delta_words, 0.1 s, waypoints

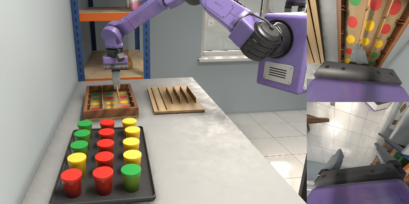R 709 124 1521, 0 100 0, -84 0 -53, 94. L -152 341 1125, 0 100 -1, -98 0 -17, 2. Base. Camera 425, 0 35 94, 100 1 0

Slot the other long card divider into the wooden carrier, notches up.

R right 1 L down 3 tipaway 0 close 2 B500500500
